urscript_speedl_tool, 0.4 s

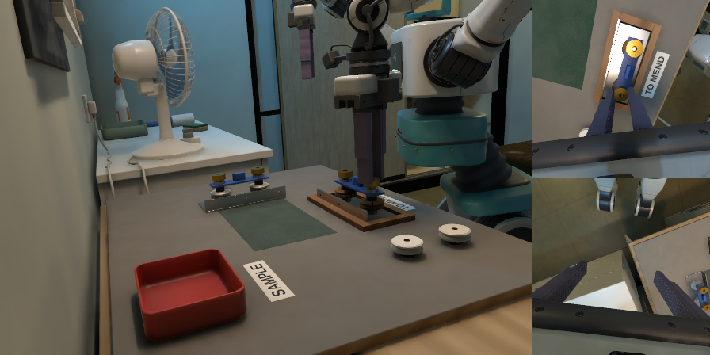R 111 20 1179, 0 100 0, -16 0 -99, 128. L 164 186 708, 0 100 0, 71 0 70, 25. Base. Camera 273, -2 24 97, 100 8 0

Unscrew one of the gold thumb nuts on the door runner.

speedl(in_tool([0.000, 0.000, 0.000, 0.00, 0.00, 0.00]), a=5) # right
rq_move(0) # right
speedl(in_tool([0.000, 0.000, 0.000, 0.00, 0.00, 0.52]), a=5) # left
rq_move(175) # left
set_base([0.000, 0.000, 0.000])
